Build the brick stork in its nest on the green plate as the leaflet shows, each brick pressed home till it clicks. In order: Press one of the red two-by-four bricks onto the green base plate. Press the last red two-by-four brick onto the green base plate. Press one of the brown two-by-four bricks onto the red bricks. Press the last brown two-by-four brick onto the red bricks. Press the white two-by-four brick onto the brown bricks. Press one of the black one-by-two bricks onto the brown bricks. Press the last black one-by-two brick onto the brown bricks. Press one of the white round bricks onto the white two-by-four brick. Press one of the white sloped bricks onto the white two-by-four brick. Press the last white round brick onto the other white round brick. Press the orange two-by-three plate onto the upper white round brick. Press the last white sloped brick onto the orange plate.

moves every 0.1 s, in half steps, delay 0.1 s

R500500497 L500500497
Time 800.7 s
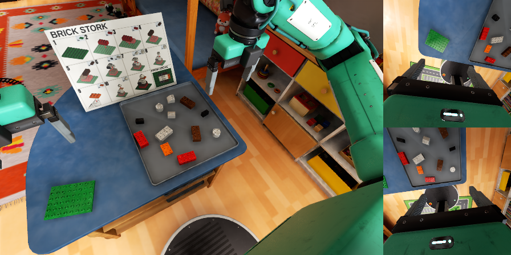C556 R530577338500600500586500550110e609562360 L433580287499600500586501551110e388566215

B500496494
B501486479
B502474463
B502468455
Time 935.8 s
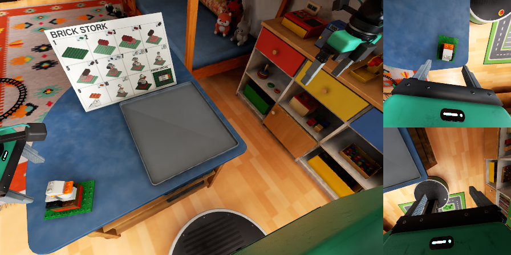C556 R599577350500600500593500537110e684557331 L419602280500600499519499402080e399567192

L481494493
L490498497
hold
hold
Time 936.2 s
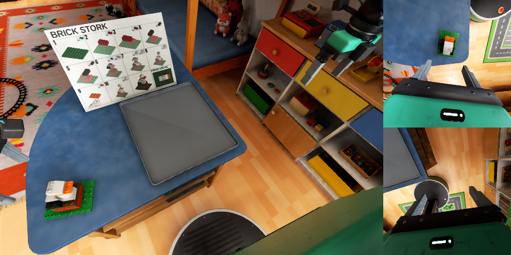C556 R599576350500600500593500537110e684557331 L414600279500600499519499402080e399567191

hold
hold
hold
hold
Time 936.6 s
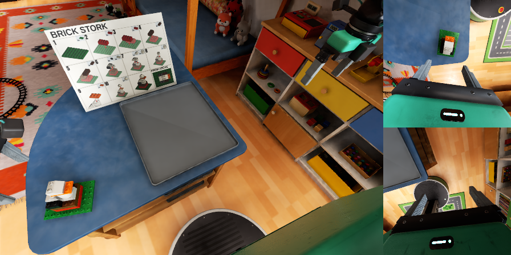C556 R599577350500600500593500537110e684557331 L414600279500600499519499402080e399567191

hold
hold
hold
hold
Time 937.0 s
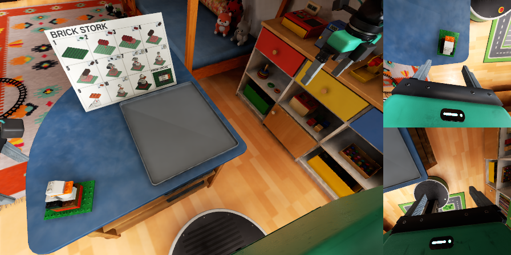C556 R599577350500600500593500537110e684557331 L414600279500600499519499402080e399567191

done
